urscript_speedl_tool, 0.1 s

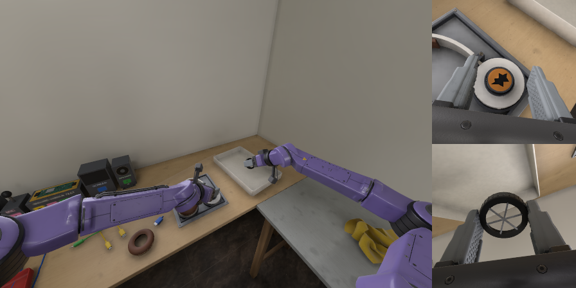R 176 449 569, -41 67 62, -90 -18 -40, 54. L -26 486 440, 34 63 70, 90 0 -44, 60. Base. Camera 571, 0 51 86, 100 0 0

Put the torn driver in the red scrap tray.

speedl(in_tool([0.000, 0.000, 0.000, 0.00, 0.00, 0.00]), a=5) # right
rq_move(122) # right
speedl(in_tool([-0.034, -0.003, 0.062, 0.00, 0.00, 0.00]), a=5) # left
rq_move(92) # left
set_base([0.000, 0.000, 0.00])
